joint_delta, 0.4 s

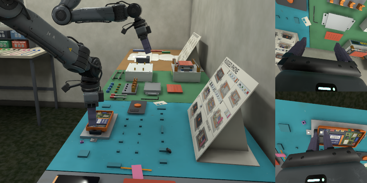R joints -29 47 -46 112 -11 -58 54, 84 -224 57, 0 0 -100, -27 96 0, 19. L joints -41 -3 3 139 -8 -79 3, 276 248 257, 34 0 -94, 0 100 0, 94. Torso joints 743. Base. Camera 313 -1079 458, -6 95 -31, 100 7 1

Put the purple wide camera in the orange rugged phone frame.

R472593503493501592456500 L500496503500499500496500 B500500500
